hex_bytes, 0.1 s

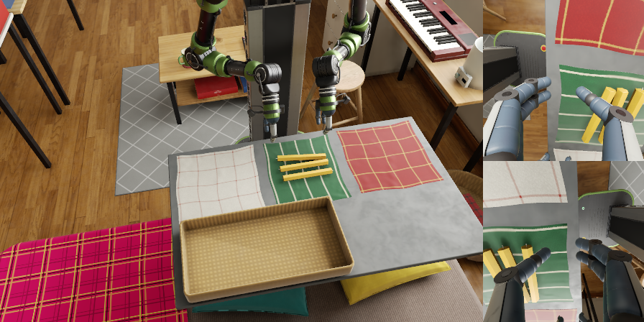R 58 1048 982, 0 100 -1, -14 1 99, 38, tips 0 -28 145, 12 27 147, -12 27 147. L 260 1050 1013, 0 100 0, 13 0 -99, 38, tips 0 28 145, 12 -27 147, -12 -26 146. Base. Camera 1115, -4 78 63, 100 5 0

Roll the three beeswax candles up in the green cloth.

7FD7FC7FF7FA8047FFB398008008008008008008008008008078048018047FB800B3C80080080080080080080080080080E806800
